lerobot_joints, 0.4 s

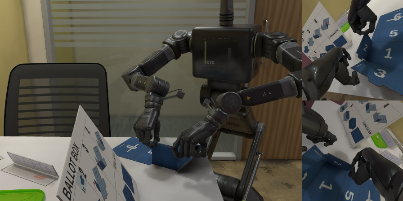R joints 66 21 -68 85 34 -68 60, 596 -30 64, -1 15 -99, 100 6 0, 0, tips 18 38 105, 20 51 105, 6 45 63, -10 43 56, -22 42 51. L joints 81 38 -95 88 59 -35 25, 591 106 56, 11 -4 -99, -78 61 -11, 27, tips 17 -18 106, 16 -76 108, 6 -44 74, -10 -40 66, -22 -39 60. Torso joints 222. Base. Camera 1323 461 483, -79 -54 -27, -56 83 0
{"right_j1.pos": 65.5, "right_j2.pos": 21.0, "right_j3.pos": -68.4, "right_j4.pos": 85.1, "right_j5.pos": 33.9, "right_j6.pos": -68.3, "right_j7.pos": 60.4, "right_grip.pos": 0, "right_thumb_x.pos": 17.8, "right_thumb_y.pos": 37.7, "right_thumb_z.pos": 104.8, "right_index_x.pos": 19.7, "right_index_y.pos": 51.4, "right_index_z.pos": 105.1, "right_middle_x.pos": 6.4, "right_middle_y.pos": 44.9, "right_middle_z.pos": 62.8, "right_ring_x.pos": -10.2, "right_ring_y.pos": 42.8, "right_ring_z.pos": 56.2, "right_little_x.pos": -21.9, "right_little_y.pos": 41.8, "right_little_z.pos": 51.0, "left_j1.pos": 81.4, "left_j2.pos": 38.1, "left_j3.pos": -94.6, "left_j4.pos": 88.3, "left_j5.pos": 59.2, "left_j6.pos": -35.3, "left_j7.pos": 25.1, "left_grip.pos": 28, "left_thumb_x.pos": 17.3, "left_thumb_y.pos": -18.4, "left_thumb_z.pos": 106.0, "left_index_x.pos": 16.2, "left_index_y.pos": -76.3, "left_index_z.pos": 107.7, "left_middle_x.pos": 6.1, "left_middle_y.pos": -43.6, "left_middle_z.pos": 74.2, "left_ring_x.pos": -9.9, "left_ring_y.pos": -40.1, "left_ring_z.pos": 66.0, "left_little_x.pos": -21.6, "left_little_y.pos": -39.3, "left_little_z.pos": 59.6, "t1.pos": 222.0, "forward.pos": 0.0, "left.pos": 0.0, "turn_left.pos": 0.0}

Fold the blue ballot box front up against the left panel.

{"right_j1.pos": 65.3, "right_j2.pos": 20.7, "right_j3.pos": -68.8, "right_j4.pos": 84.7, "right_j5.pos": 33.8, "right_j6.pos": -68.2, "right_j7.pos": 60.4, "right_grip.pos": 0, "right_thumb_x.pos": 19.7, "right_thumb_y.pos": 50.9, "right_thumb_z.pos": 98.7, "right_index_x.pos": 22.5, "right_index_y.pos": 37.7, "right_index_z.pos": 95.2, "right_middle_x.pos": 6.4, "right_middle_y.pos": 44.2, "right_middle_z.pos": 63.4, "right_ring_x.pos": -10.5, "right_ring_y.pos": 42.4, "right_ring_z.pos": 55.8, "right_little_x.pos": -21.3, "right_little_y.pos": 41.0, "right_little_z.pos": 51.6, "left_j1.pos": 76.1, "left_j2.pos": 43.6, "left_j3.pos": -94.1, "left_j4.pos": 90.1, "left_j5.pos": 49.4, "left_j6.pos": -23.9, "left_j7.pos": 29.4, "left_grip.pos": 27, "left_thumb_x.pos": 17.5, "left_thumb_y.pos": -18.2, "left_thumb_z.pos": 106.7, "left_index_x.pos": 16.2, "left_index_y.pos": -76.3, "left_index_z.pos": 107.7, "left_middle_x.pos": 6.1, "left_middle_y.pos": -43.6, "left_middle_z.pos": 74.3, "left_ring_x.pos": -9.9, "left_ring_y.pos": -40.2, "left_ring_z.pos": 66.1, "left_little_x.pos": -21.3, "left_little_y.pos": -39.5, "left_little_z.pos": 59.8, "t1.pos": 221.5, "forward.pos": 0.0, "left.pos": 0.0, "turn_left.pos": 0.0}
